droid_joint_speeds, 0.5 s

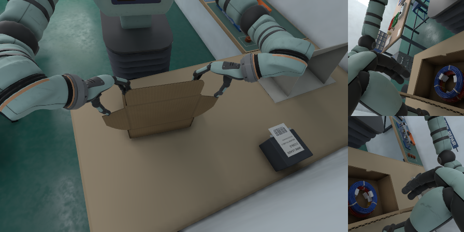R joints 76 38 -30 63 159 -132 -40, 546 -124 243, 5 28 -96, -63 75 19, 54, tips 13 6 104, 18 72 105, 4 73 105. L joints 78 41 -36 63 161 -127 -44, 545 125 242, 4 -28 -96, 63 75 -19, 55, tips 12 -6 104, 18 -73 106, 3 -73 105. Torso joints 229. Base. Camera 819 -87 628, -46 22 -86, 26 96 10

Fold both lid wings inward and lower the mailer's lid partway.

[-0.10, -0.05, 0.03, 0.01, -0.12, 0.05, -0.09, 0.47, 0.000, 0.014, 0.000, 0.000, -0.012, 0.000, 0.000, -0.014, 0.000, -0.11, -0.03, 0.04, 0.02, -0.11, 0.05, -0.11, 0.46, 0.000, -0.013, 0.001, 0.000, 0.011, 0.000, 0.001, 0.014, 0.000, 0.000, 0.000, 0.000, 0.000]
